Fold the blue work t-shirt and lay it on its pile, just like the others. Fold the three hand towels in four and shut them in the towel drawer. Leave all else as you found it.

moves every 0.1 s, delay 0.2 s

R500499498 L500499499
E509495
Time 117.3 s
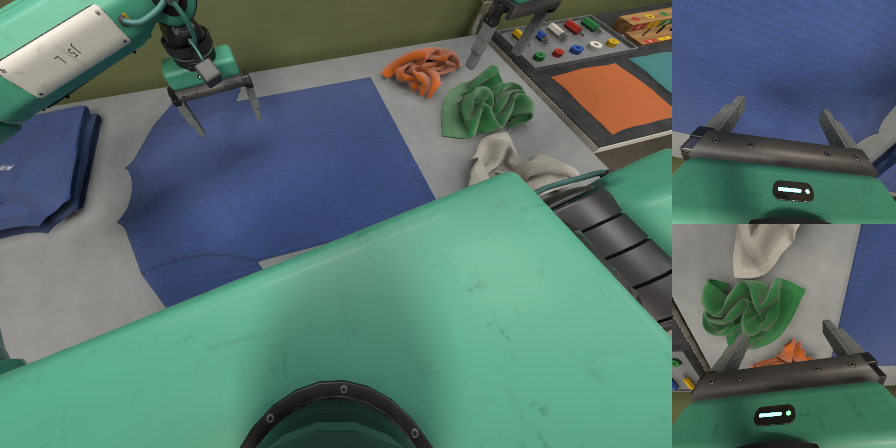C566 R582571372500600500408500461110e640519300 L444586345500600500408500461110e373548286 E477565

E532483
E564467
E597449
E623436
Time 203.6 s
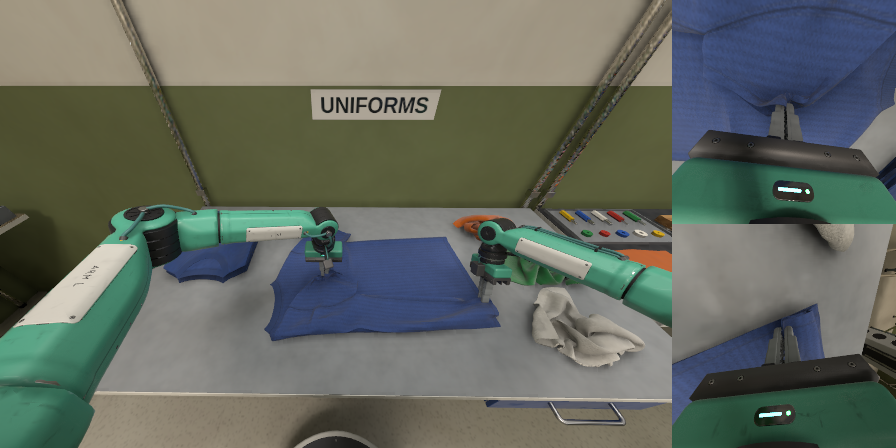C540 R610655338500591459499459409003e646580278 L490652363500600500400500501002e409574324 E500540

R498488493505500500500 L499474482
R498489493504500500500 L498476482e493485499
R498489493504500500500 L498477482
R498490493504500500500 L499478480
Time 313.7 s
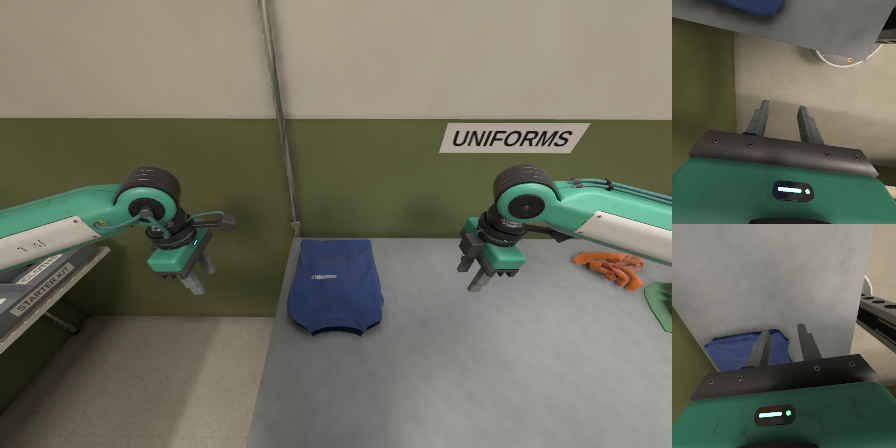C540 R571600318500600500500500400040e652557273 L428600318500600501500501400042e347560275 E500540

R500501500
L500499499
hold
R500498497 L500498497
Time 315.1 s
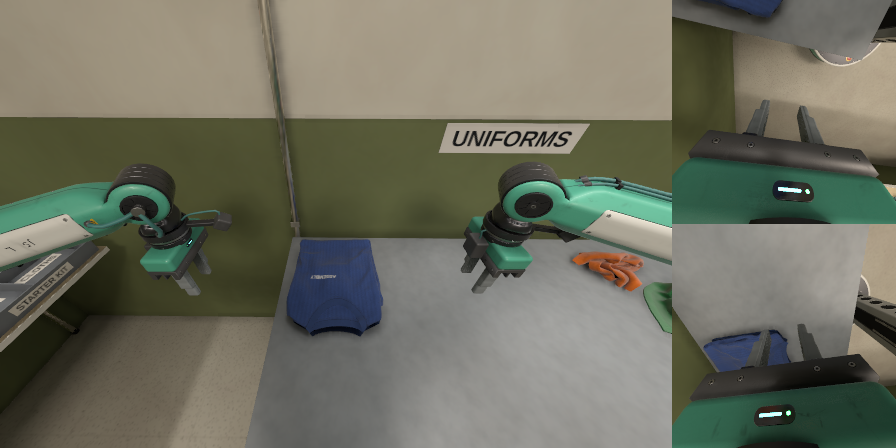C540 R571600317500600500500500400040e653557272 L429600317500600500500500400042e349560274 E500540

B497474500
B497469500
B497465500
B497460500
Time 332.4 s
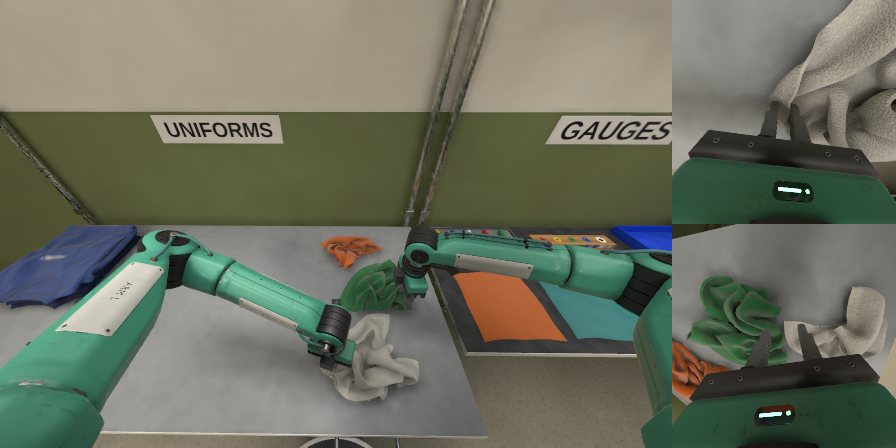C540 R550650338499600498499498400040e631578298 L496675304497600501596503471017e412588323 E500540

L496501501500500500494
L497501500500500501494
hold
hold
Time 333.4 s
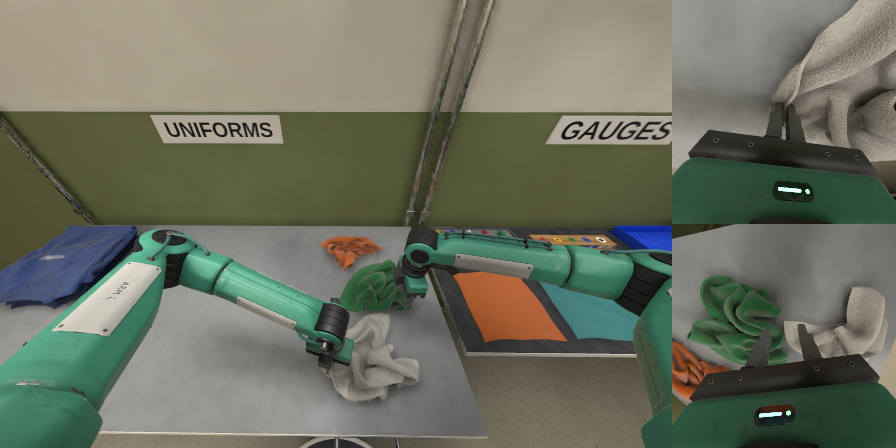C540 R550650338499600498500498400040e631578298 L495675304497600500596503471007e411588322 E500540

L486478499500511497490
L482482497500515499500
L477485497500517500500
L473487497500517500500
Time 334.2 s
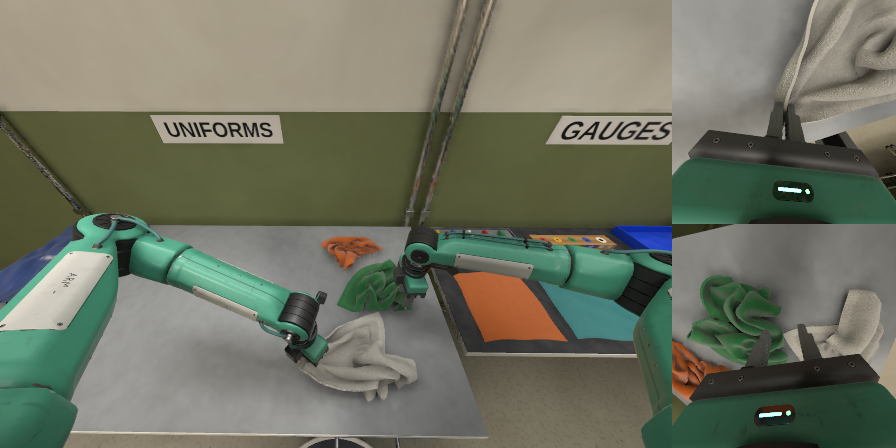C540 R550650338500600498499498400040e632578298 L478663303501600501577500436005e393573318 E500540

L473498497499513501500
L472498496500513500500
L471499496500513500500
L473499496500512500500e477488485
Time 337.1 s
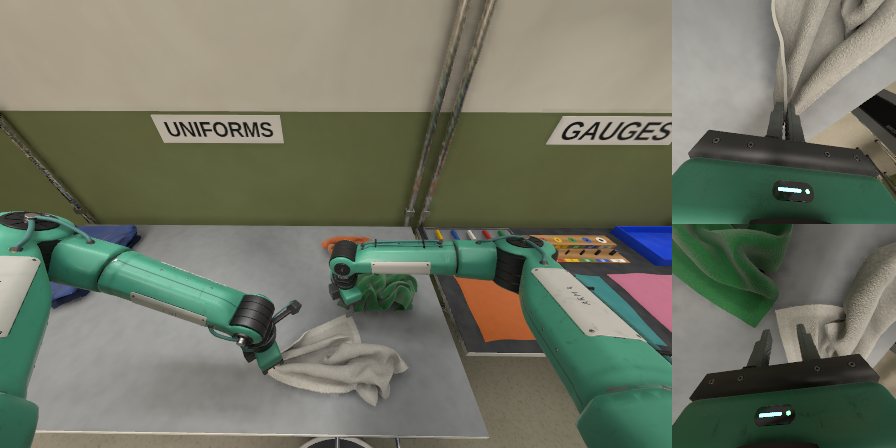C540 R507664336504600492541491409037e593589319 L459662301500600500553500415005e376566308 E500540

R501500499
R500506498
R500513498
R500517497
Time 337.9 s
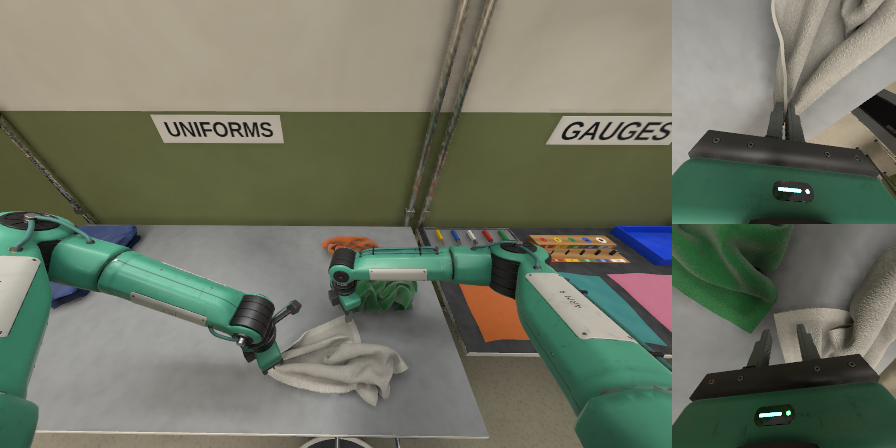C540 R507672335504600492541491409037e592594318 L459662301500600500553500415005e376566308 E500540

hold
hold
hold
hold
R501501499
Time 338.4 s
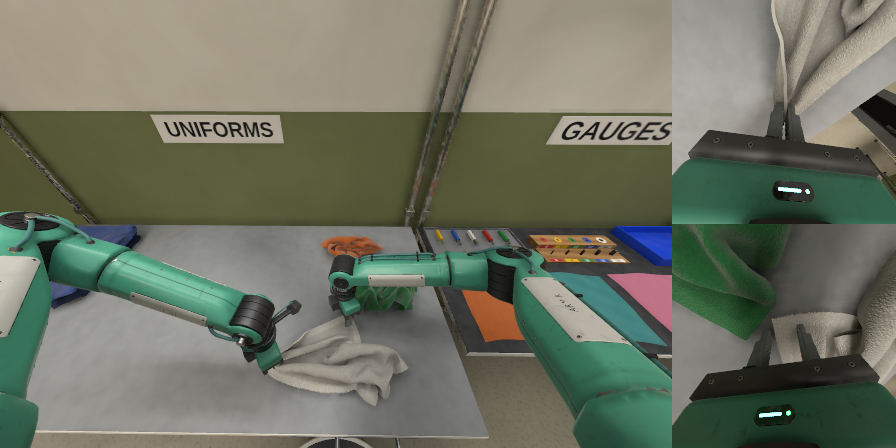C540 R507675335504600492541491409037e591596318 L459662301500600500553500415005e376566308 E500540

R501502499
R500502499
R500502499
R501502499
R501502499
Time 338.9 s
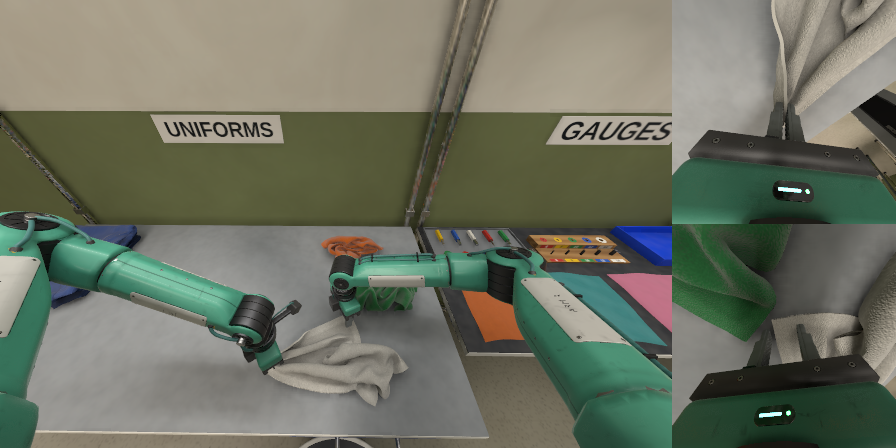C540 R507676335504600492541491409037e591596317 L459662301500600500553500415005e376566308 E500540

hold
hold
hold
R501502498500500500496
R501502497
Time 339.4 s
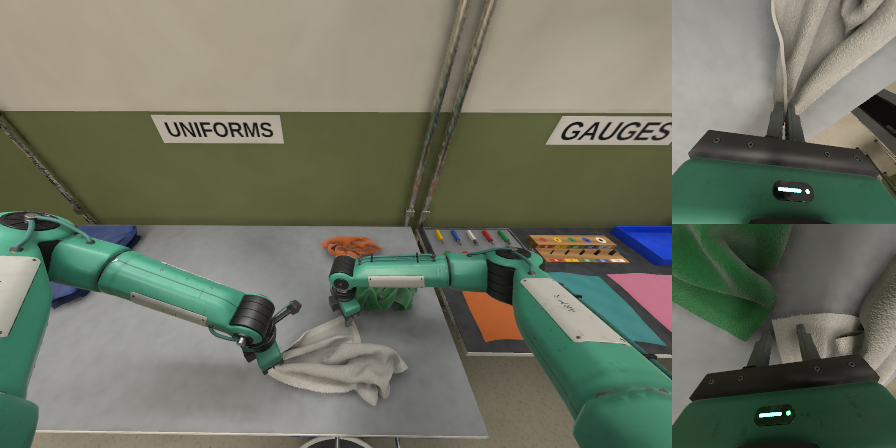C540 R507676335504600492541491409037e591596318 L459662302500600500553500415005e376566308 E500540

R502502496500500500493
R502502495
R502501496499500500496
R502502495
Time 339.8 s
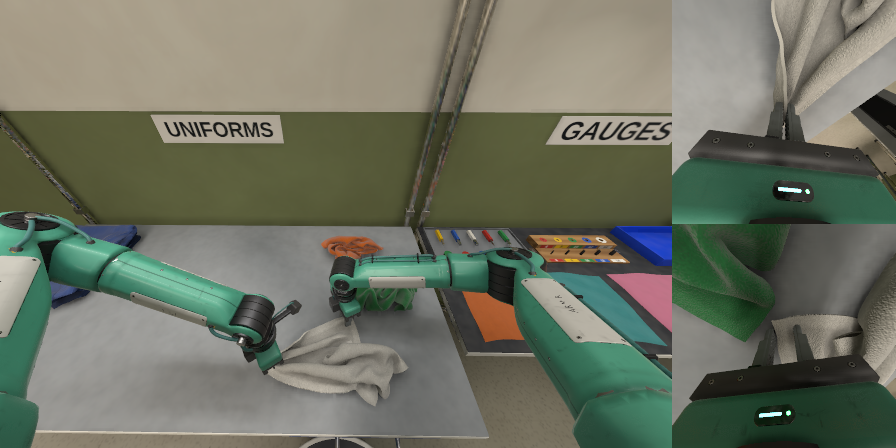C540 R507676334503600493541492409026e592596317 L459662301500600500553500415005e376566308 E500540

R502502496500500500496
R502502495
R502502496500500500496
R502502495
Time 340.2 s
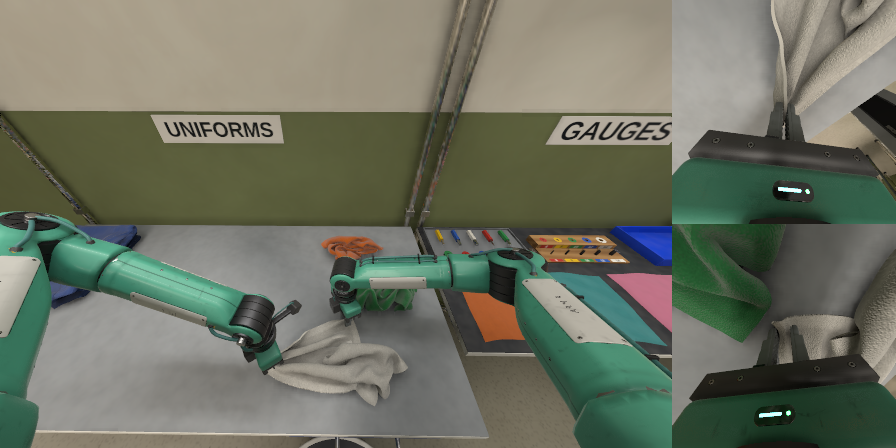C540 R507676333504600492541492409018e592596317 L459662301500600500553500415005e376566308 E500540

R502502496500500500496
R502502495
R502502496500500500495
R502502497500500500495
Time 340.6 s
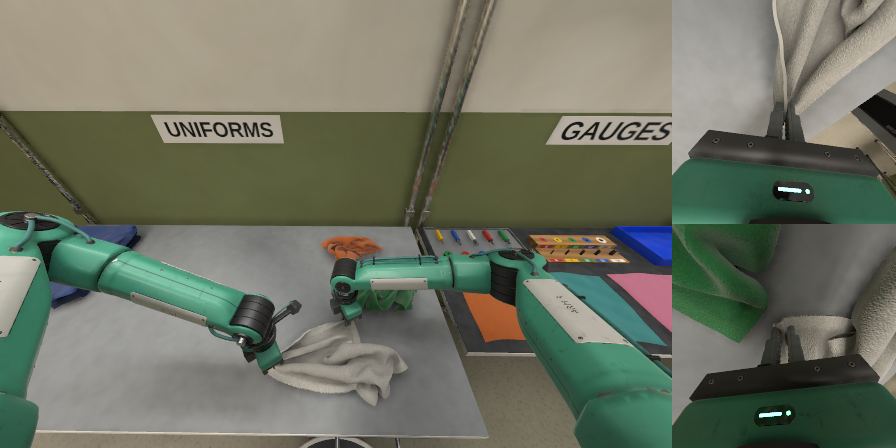C540 R508676332504600492541491409010e593596317 L459662301500600500553500415005e376566308 E500540

hold
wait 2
R501502498500500500490
hold
hold
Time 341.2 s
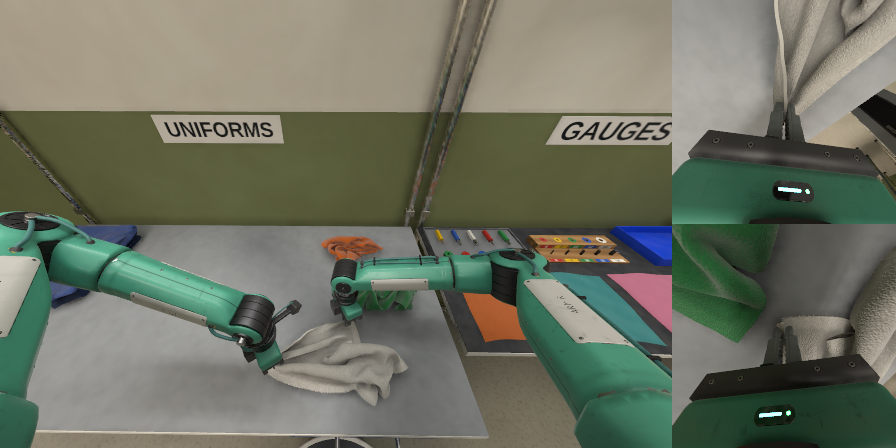C540 R508676332504600492541491409005e593596317 L459662301500600500553500415005e376566308 E500540

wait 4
R504484496502502501500 L502488501500503501500
R507467493505504502500 L504477502500506501500
R510458491506504503500 L505471502500507500500
R511458489504505502500 L505470502500508500500e503476501
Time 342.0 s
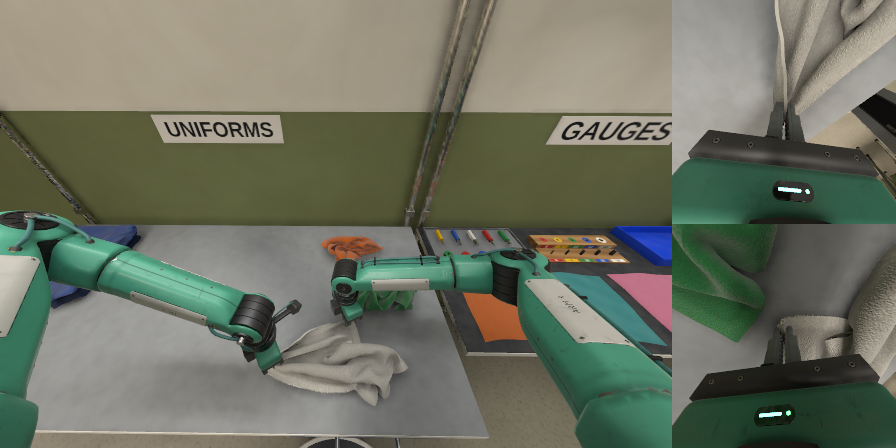C540 R509672331503600495539494408005e597593316 L459658302500600500551500414005e376563308 E500540

R511458490502506501500 L505469503500508500500
R512459490500506500500 L506470504500508500500
R513459489500506500500 L506470505500509500500
R513460488500506500500e515478498 L506468505500509501500
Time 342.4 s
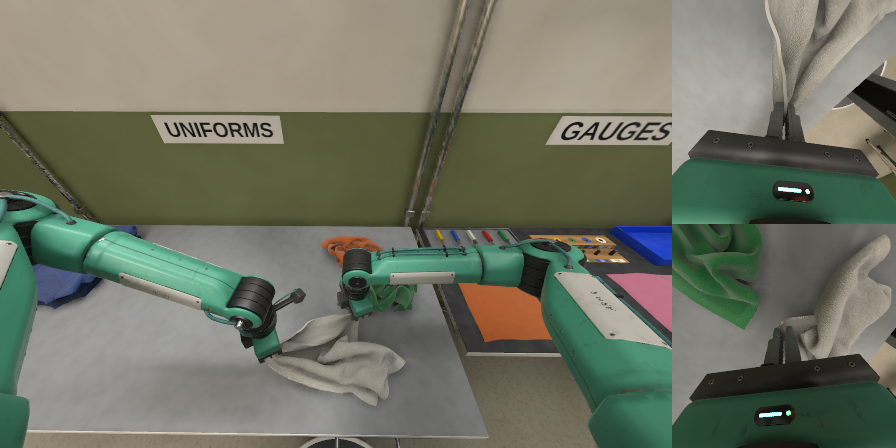C540 R513654327500600500532500405004e605586315 L461646303500600500541500409005e376553309 E500540

R513460488499507500500 L506467505500509501500
R514459488499507500500 L506466505500509500500
R513459489500507500500 L506466505500509500500e500478496
R511459489500506500500 L505465504500508500500e500478495
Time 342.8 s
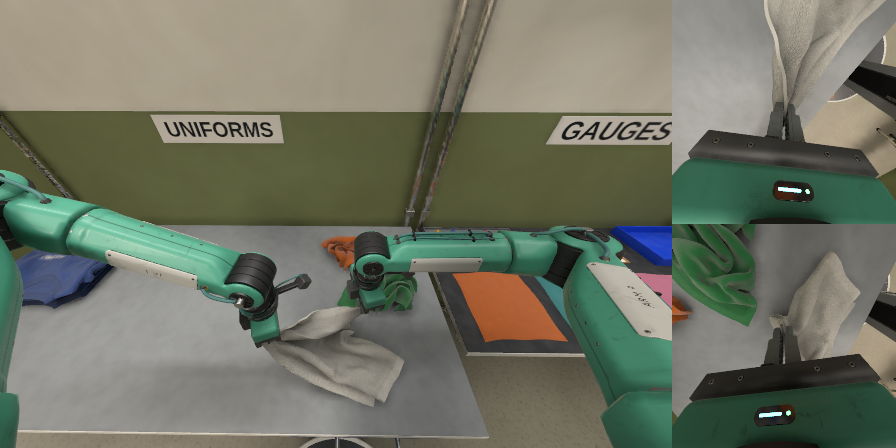C540 R519637322500600500523500403004e612576314 L463632306500600500528501404005e377544307 E500540

R510459489500506499500 L505465504500507500500e501479495
R509458490500506499500 L505464505500507500500
R508458491499506500500 L505463505499507500500
R508458491499506500500 L504462504499507500500
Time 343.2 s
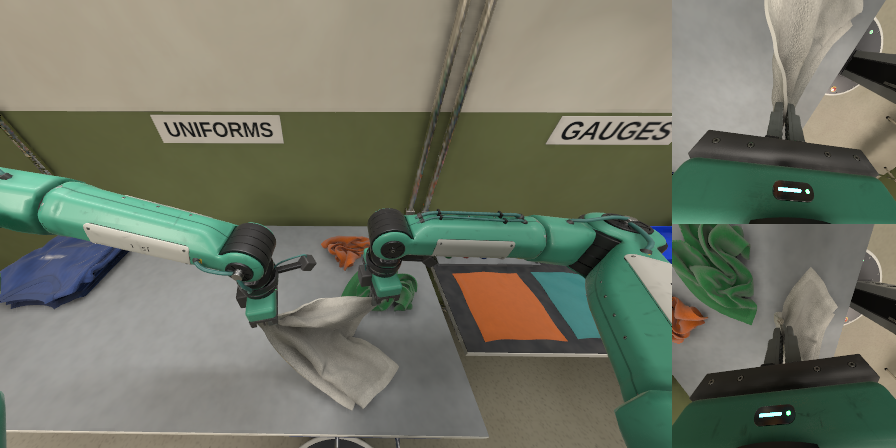C540 R524619318500600500514500401004e616567312 L466617308500600501517501401005e377535305 E500540

R508458491500506500500 L504460504500507500500
R508457491500505500500 L504460504500507500500e502481493
R508457491500505500500 L504459504500507501500
R506460492500505500500e502476496 L504461503500506501500
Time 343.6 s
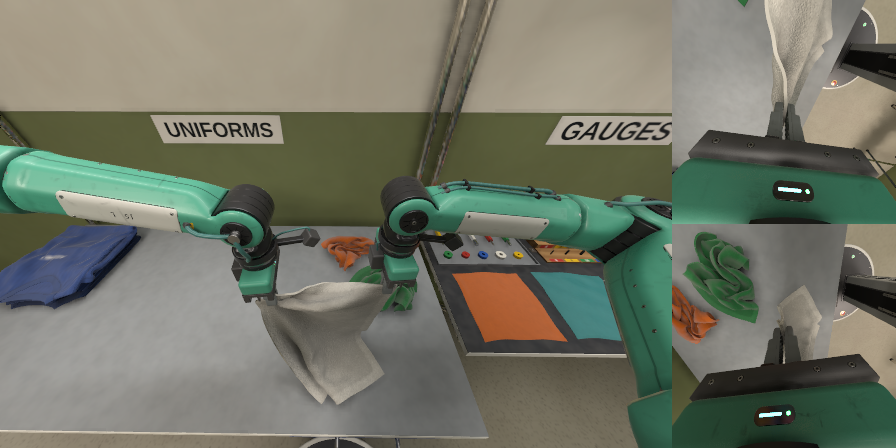C540 R527601314500600500505500400004e619558310 L467600310500600500507500400005e377527302 E500540

R503475494e502483497 L503476502500504500500
R501491497e499494499 L501492500
R500499500500501500500
hold
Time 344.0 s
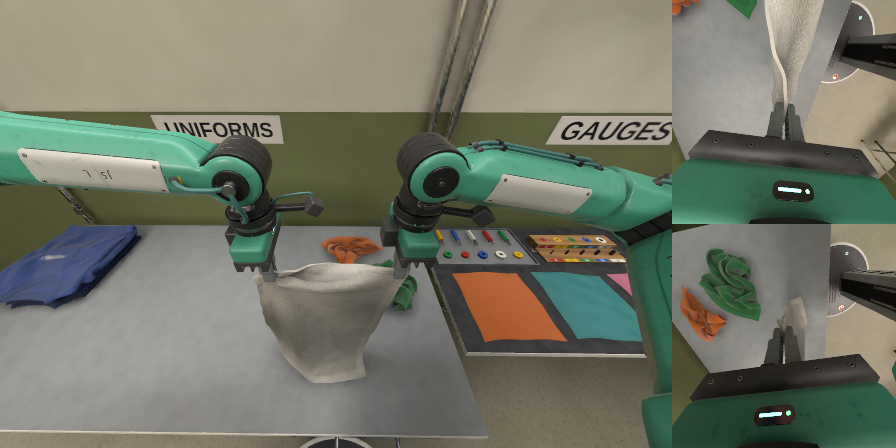C540 R529588312500600500500500400004e620550309 L469587312500600500499500400005e377522300 E500540

hold
hold
R500499498
R500500498
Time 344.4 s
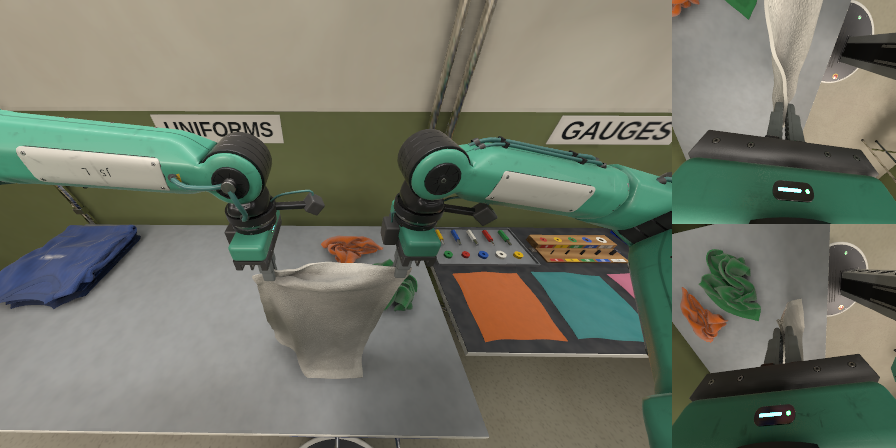C540 R530588312500600500500500400004e620550309 L469587312500600500499500400005e378522300 E500540

R500500498 L501500499
hold
hold
hold
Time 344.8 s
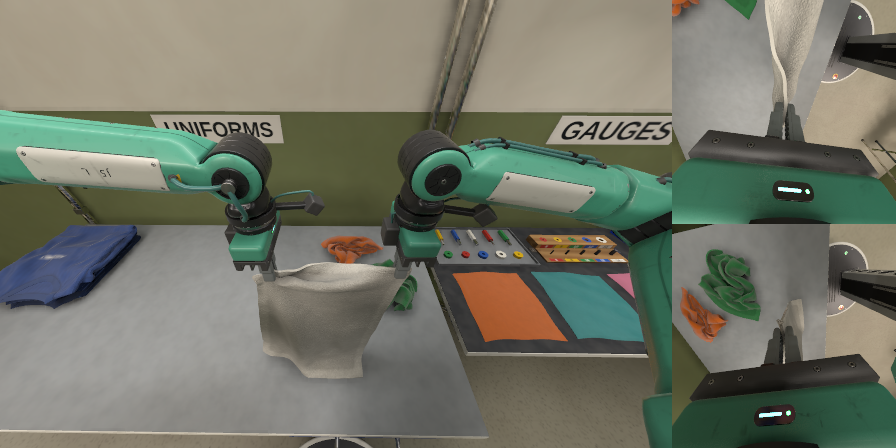C540 R530588312500600500500500400004e621550309 L469588312500600500500500400005e378522300 E500540

hold
hold
R500496499e499498501 L500496499e500497500
R500490499e499492501 L500490499e500491500
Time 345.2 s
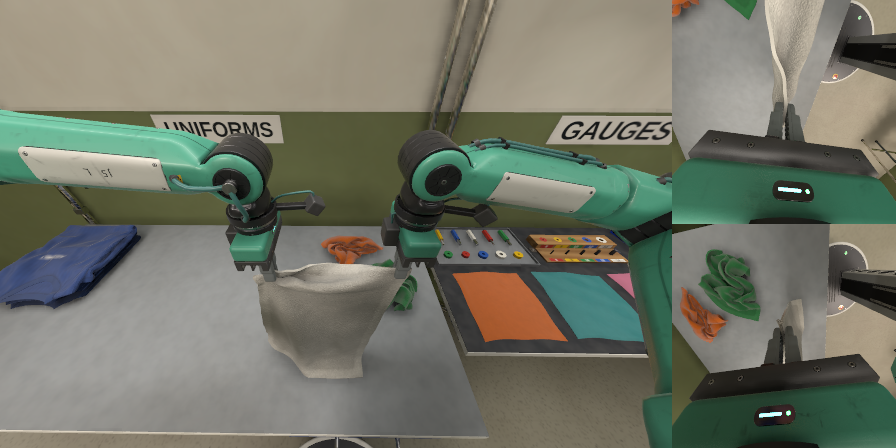C540 R530588312500600500500500400004e620550309 L469588312500600500500500400005e378522300 E500540

R500484499e499485501 L500483498e500485501
R500478498e499480501 L500478498e500480501
R500473498e499477501 L500473499e500478500
R500474499e499477500 L500474499e500479500
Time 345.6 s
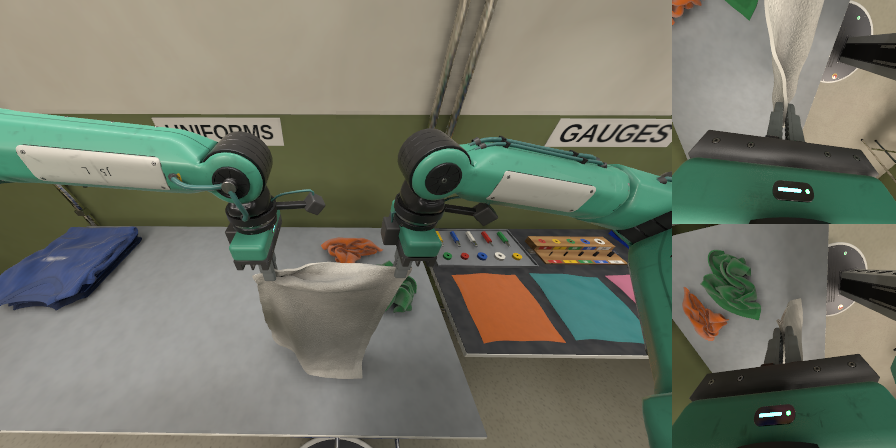C540 R530588312500600500500500400004e620549309 L469587312500600500500500400005e378521300 E500540

R500477499e499479500 L500477499e500480500
R500479499e499481501 L500479499e500481500
R500481499e500483501 L500481498e500482501
R500480498e500481501 L500479498e500481501
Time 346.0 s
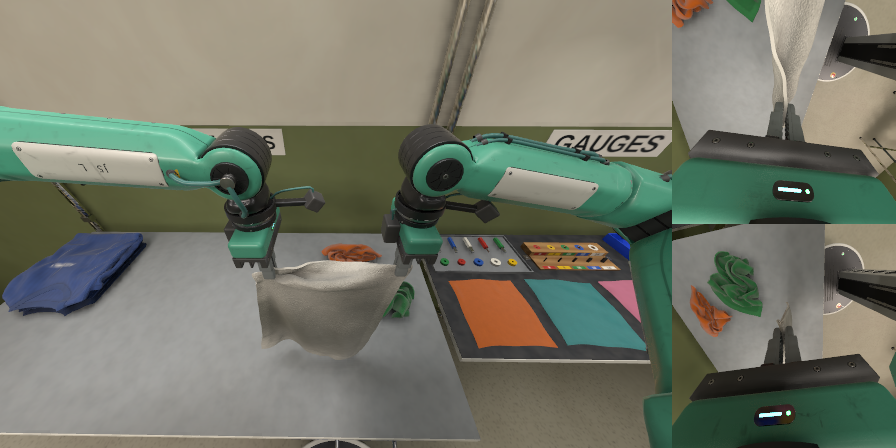C540 R530586312500600500500500400004e620548309 L469586312500600500500500400005e378520300 E500540

R500480498e500480500 L500479498e500481501
R500479498e500481500 L500479499e500481501
R500479499e500482501 L500480499e500481501
R500479499e499481501 L500479499e500481501
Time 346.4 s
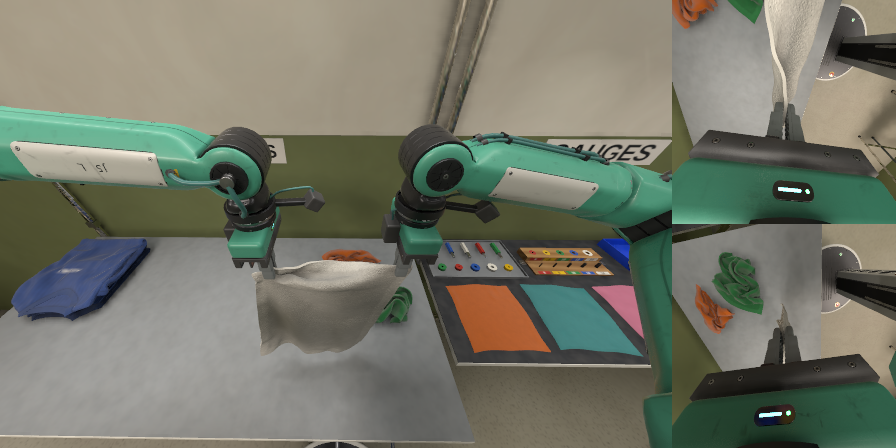C540 R529586312500600500500500400004e620548309 L469586312500600500500500400005e378520300 E500540

R500482499e500482500 L500482498e500482502
R500488498e500485500 L500488498e501485503
hold
hold
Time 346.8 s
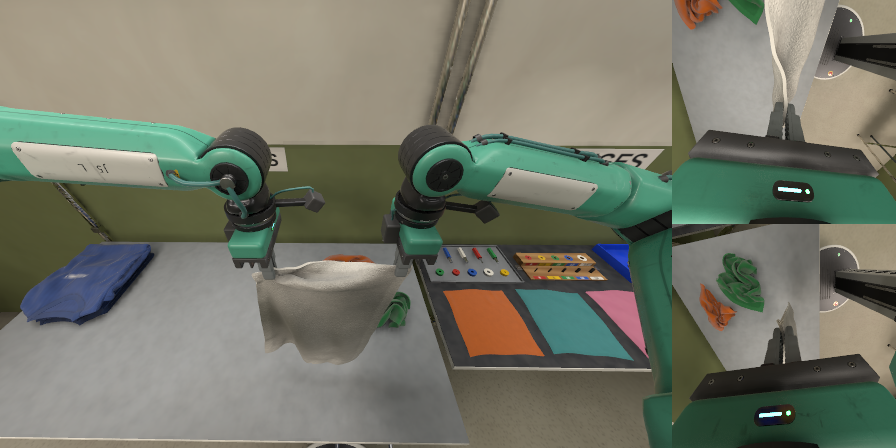C540 R529587312500600500500500400004e620549309 L469587312500600500500500400005e378521300 E500540

hold
hold
R500498499 L500498499
hold
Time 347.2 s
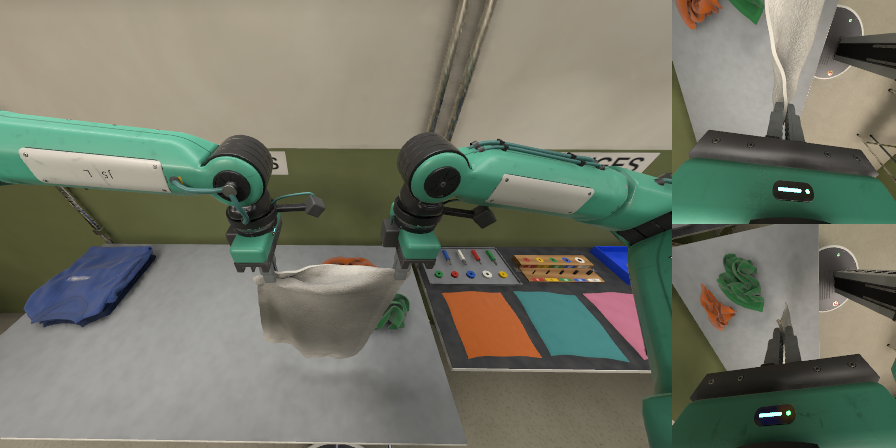C540 R529588312500600500500500400004e620551309 L469588312500600500500500400005e378522300 E500540

hold
hold
hold
hold
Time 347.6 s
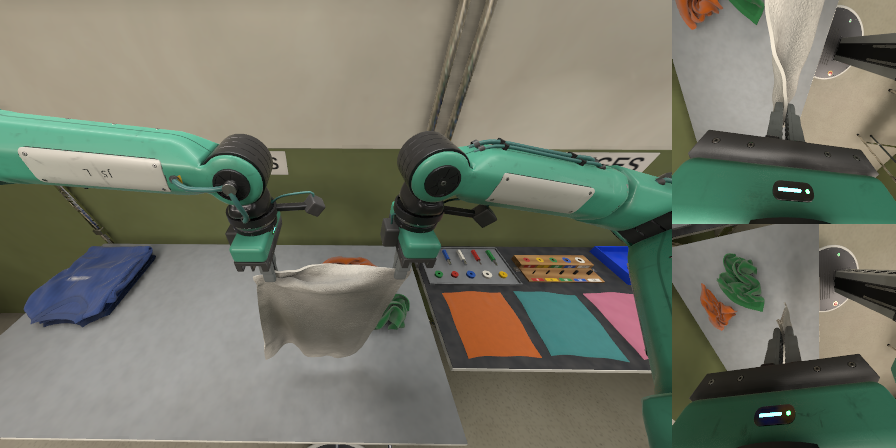C540 R529588312500600500500500400004e620551309 L469588312500600500500500400005e378522300 E500540

hold
hold
hold
hold
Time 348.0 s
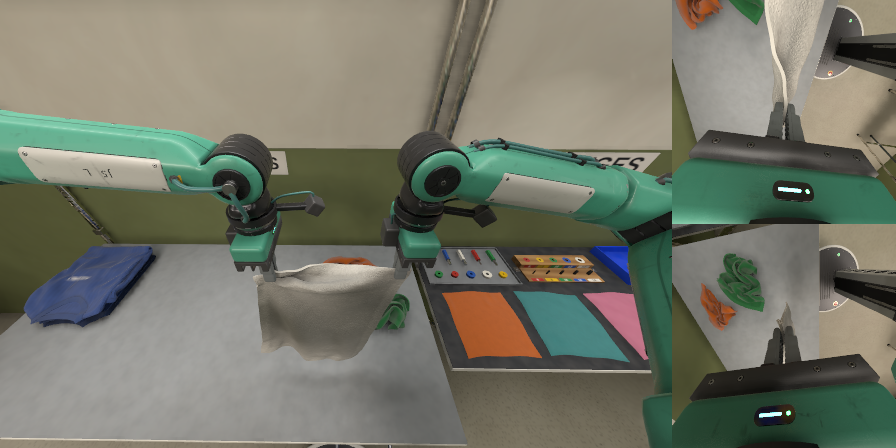C540 R529588312500600500500500400004e620551309 L469588312500600500500500400005e378522300 E500540

hold
hold
hold
hold
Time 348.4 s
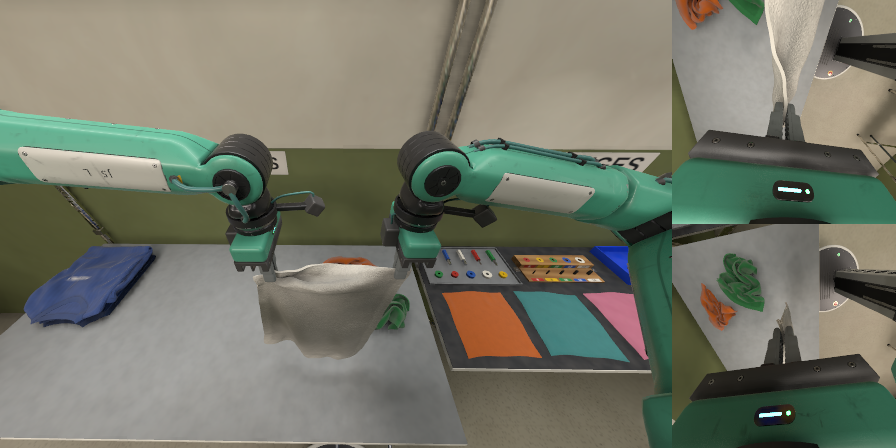C540 R529588312500600500500500400004e620551309 L469588312500600500500500400005e378522300 E500540

hold
hold
hold
hold
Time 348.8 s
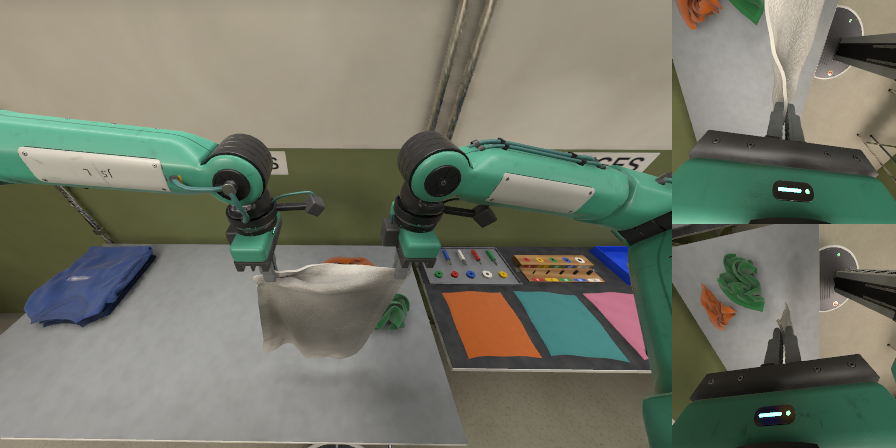C540 R529588312500600500500500400004e620551309 L469588312500600500500500400005e378522300 E500540

hold
hold
hold
hold
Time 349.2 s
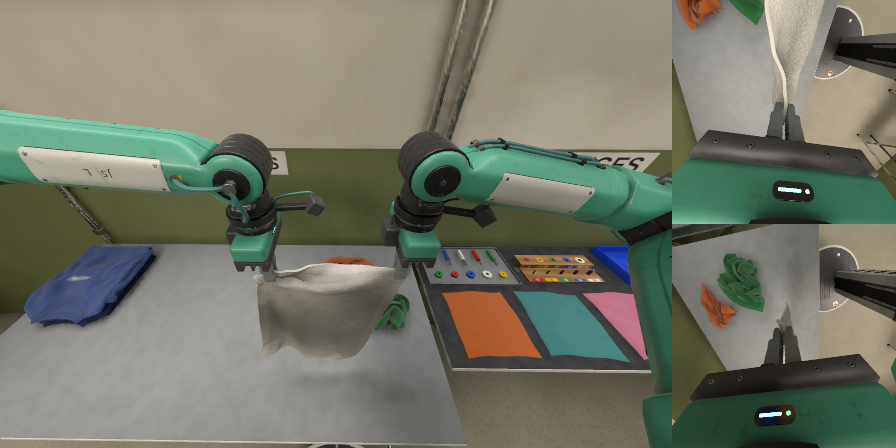C540 R529588312500600500500500400004e620551309 L469588312500600500500500400005e378522300 E500540

hold
hold
hold
hold
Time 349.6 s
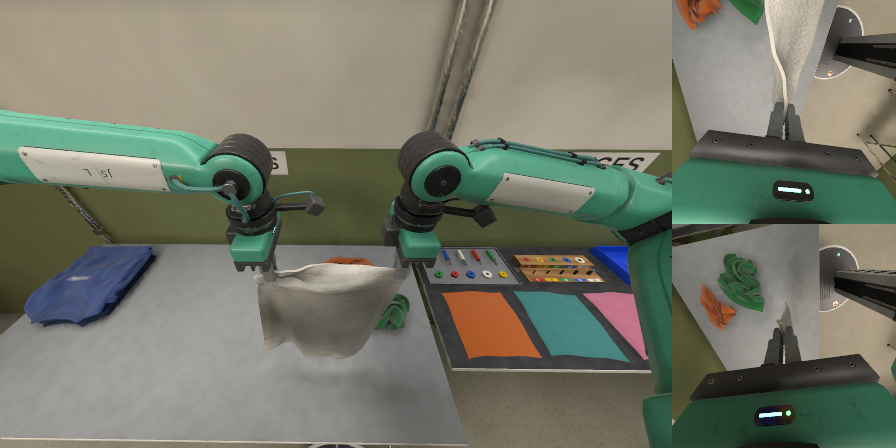C540 R529588312500600500500500400004e620551309 L469588312500600500500500400005e378522300 E500540

hold
hold
hold
hold
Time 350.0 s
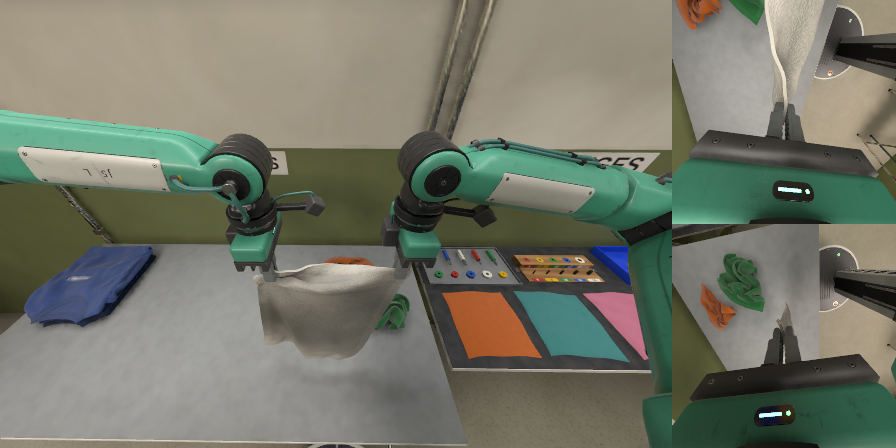C540 R529588312500600500500500400004e620551309 L469588312500600500500500400005e378522300 E500540

hold
hold
hold
hold
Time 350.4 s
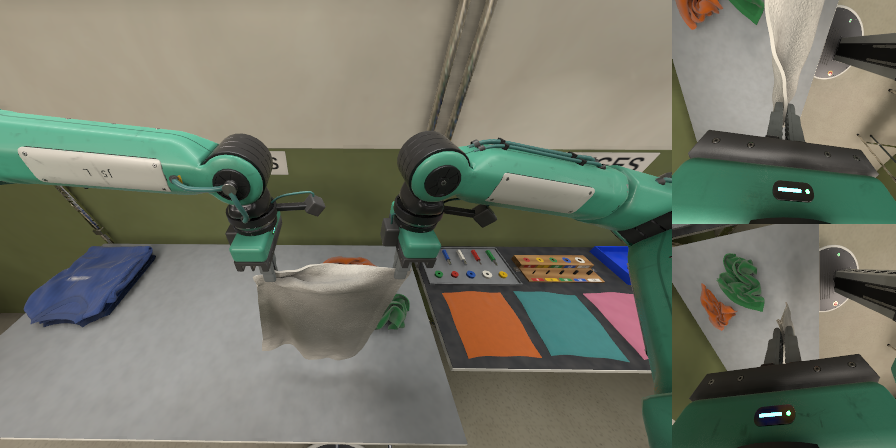C540 R529588312500600500500500400004e620551309 L469588312500600500500500400005e378522300 E500540

hold
hold
R501495490 L500502490
R501490482 L500505482
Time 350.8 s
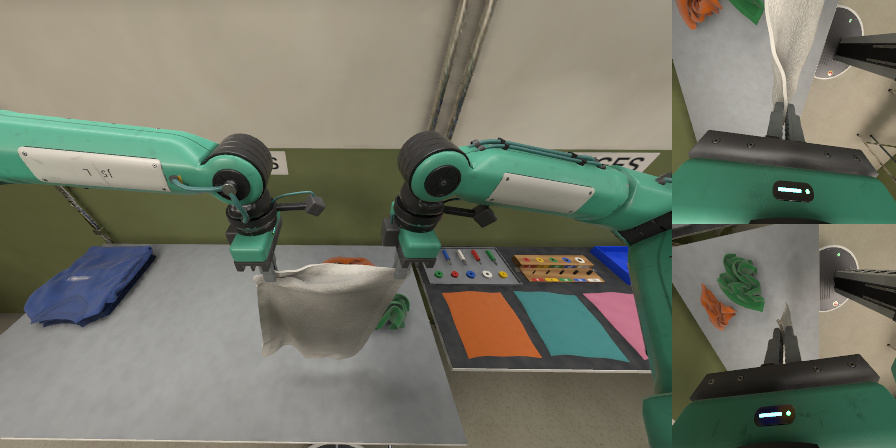C540 R529588312500600500500500400004e620551309 L469588312500600500500500400005e378522300 E500540

R500488478 L500507478
R500489478 L500507478
R500489479 L500507479
R500489480 L500507480
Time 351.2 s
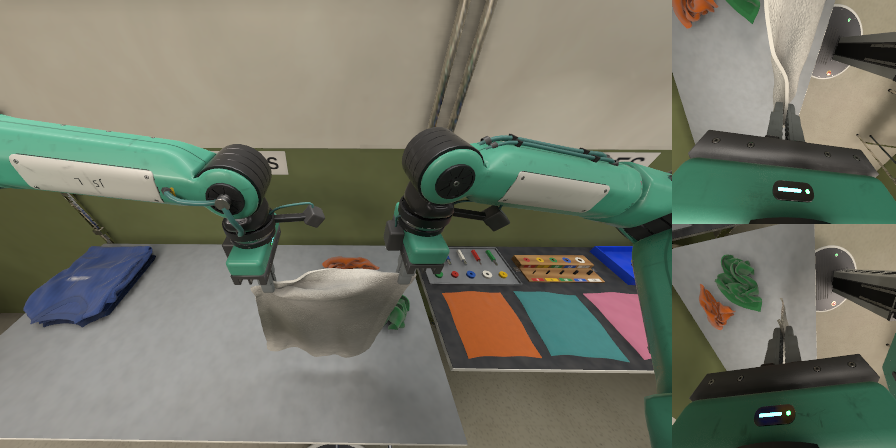C540 R530585305500600500500500400004e620547308 L469590305500600500500500400005e378522300 E500540

R500489480 L501507480
R500490480 L501506481e503497501
R500494487 L500503487
hold
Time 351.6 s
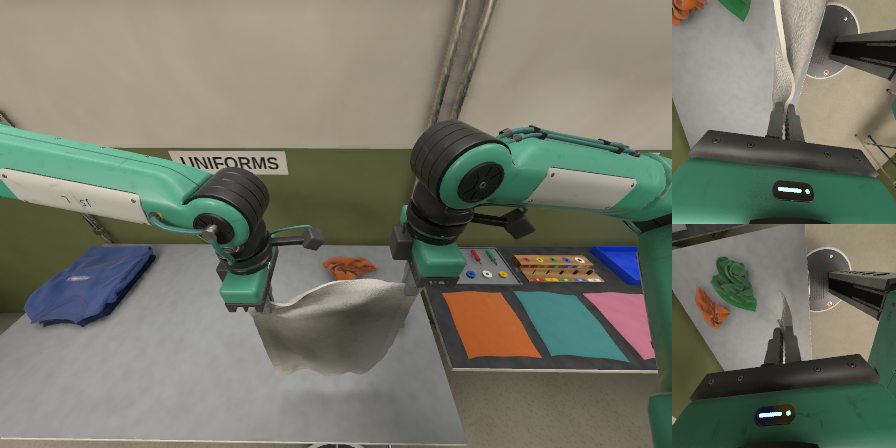C540 R530580297500600500500500400004e620543308 L469594297500600500500500400005e379522301 E500540

hold
R500499499 L500500500
hold
hold
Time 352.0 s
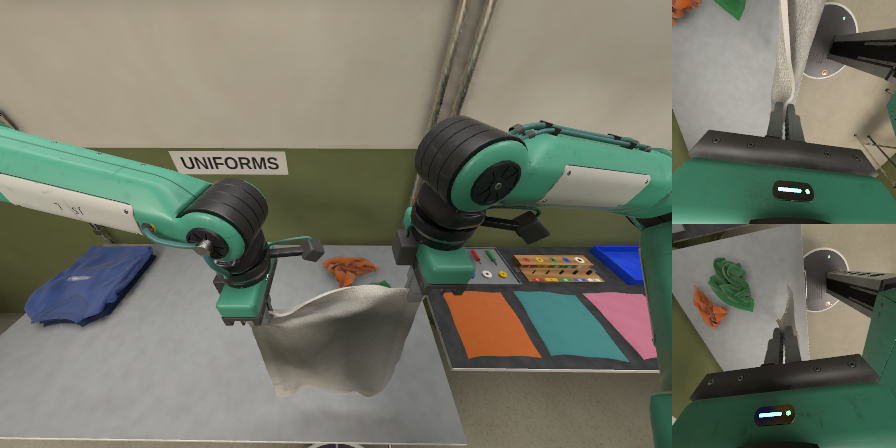C540 R530580295500600500500500400004e619543308 L469594295500600500500500400005e379522301 E500540

B500501500
B500505500
B500511500
B500519499
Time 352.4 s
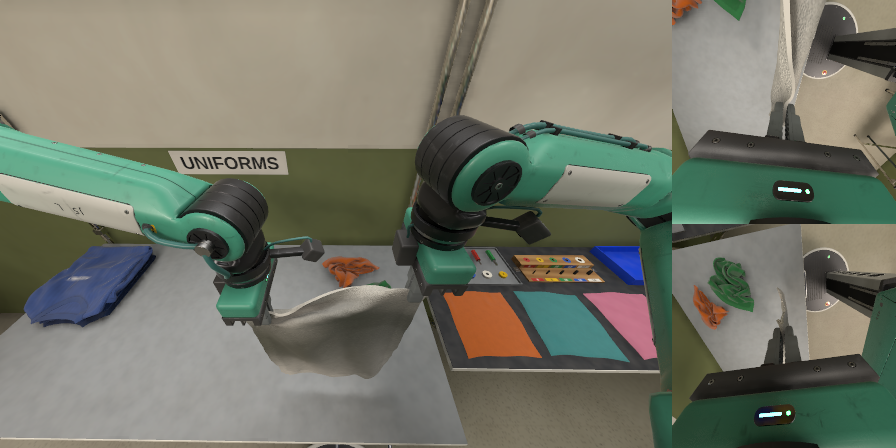C540 R530579295500600500500500400004e618543308 L469594295500600500500500400005e378522301 E500540

B500527499
B500534500
B501540500
B501546499
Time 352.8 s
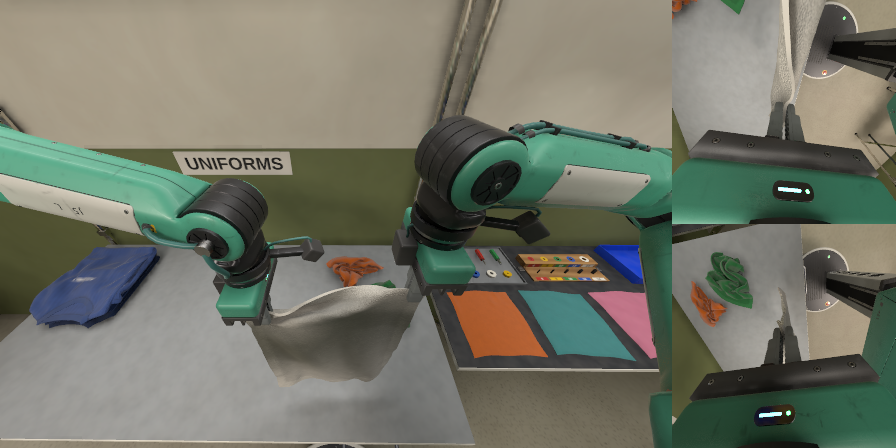C540 R529579295500600500500500400004e615543309 L469594295499600500500500400005e375522300 E500540

B501551499
B500556499
B500561499
B500565499
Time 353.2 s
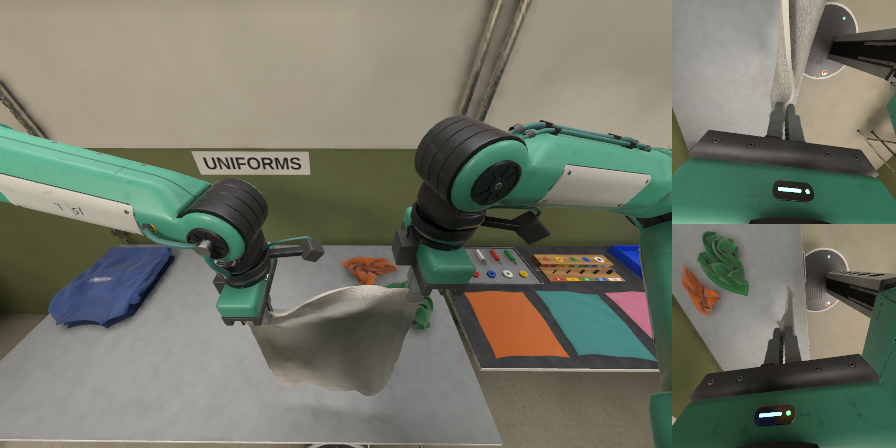C540 R530579295500600500500500400004e616543308 L469594295499600500500500400005e375522301 E500540

B501568500
B501570500
B501572499
B501572499
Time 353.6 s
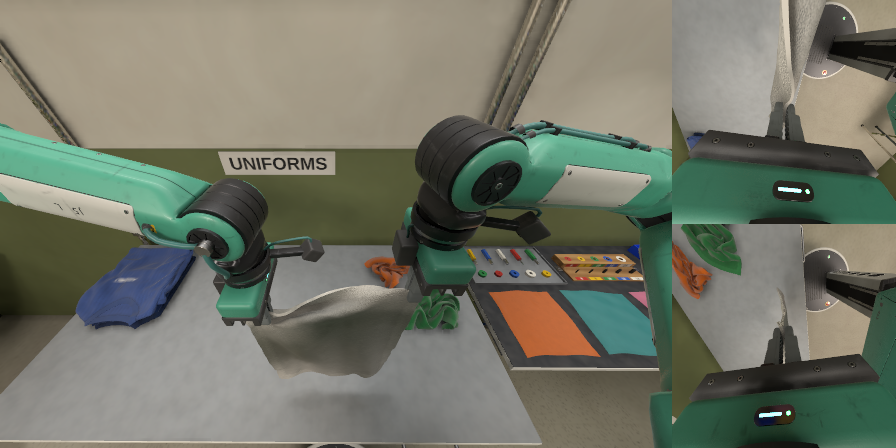C540 R530579295500600500500500400004e615543309 L469594295500600500500500400005e375522301 E500540

B501572499
B500572499
B500571499
B501568499
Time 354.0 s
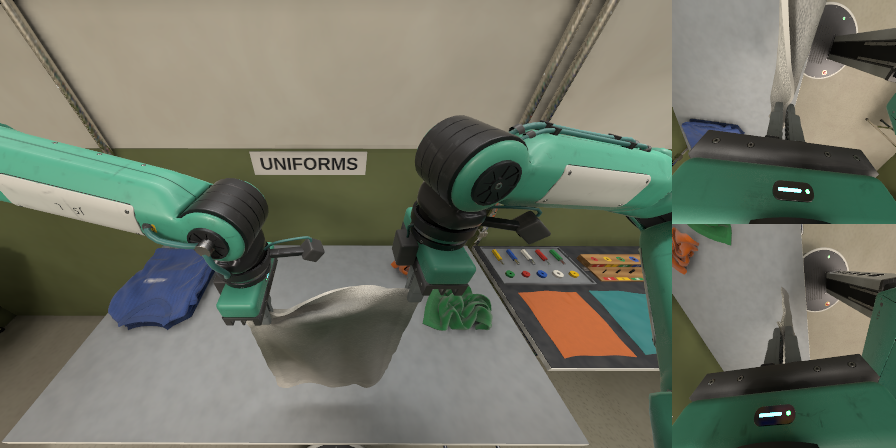C540 R530579295500600500500500400004e615543308 L469595295500600500500500400005e375522301 E500540

B501565499
B500561499
B500557499
B501552499
